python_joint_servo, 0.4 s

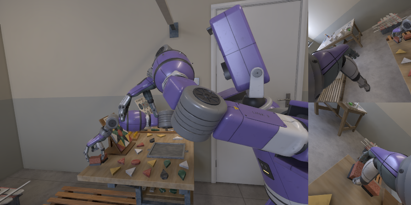R joints 101 41 -59 46 63 -57 8, 710 -405 59, 0 0 -100, 99 -11 0, 54, tips 15 13 124, 24 81 126, 6 81 125, -10 41 57. L joints 133 4 -62 92 66 -115 77, 479 -79 343, 0 0 -100, -100 0 0, 96, tips 15 12 123, 21 -106 124, 4 -106 125, -13 -107 122. Torso joints 396. Base. Camera 516 548 480, -14 -98 -15, -99 15 -5
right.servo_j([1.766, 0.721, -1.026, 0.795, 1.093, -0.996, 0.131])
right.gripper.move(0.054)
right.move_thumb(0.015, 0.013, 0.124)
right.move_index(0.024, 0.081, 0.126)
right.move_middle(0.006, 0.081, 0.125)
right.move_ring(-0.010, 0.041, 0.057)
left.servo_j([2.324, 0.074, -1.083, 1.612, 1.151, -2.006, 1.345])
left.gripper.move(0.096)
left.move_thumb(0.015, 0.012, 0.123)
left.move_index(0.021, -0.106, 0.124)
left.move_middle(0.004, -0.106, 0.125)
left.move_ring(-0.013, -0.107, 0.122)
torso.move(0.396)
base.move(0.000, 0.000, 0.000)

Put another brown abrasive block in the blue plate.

right.servo_j([1.790, 0.921, -0.973, 1.183, 1.134, -1.204, 0.204])
right.gripper.move(0.039)
right.move_thumb(0.017, 0.035, 0.120)
right.move_index(0.023, 0.068, 0.124)
right.move_middle(0.006, 0.071, 0.123)
right.move_ring(-0.010, 0.042, 0.056)
left.servo_j([2.324, 0.074, -1.083, 1.614, 1.152, -2.007, 1.346])
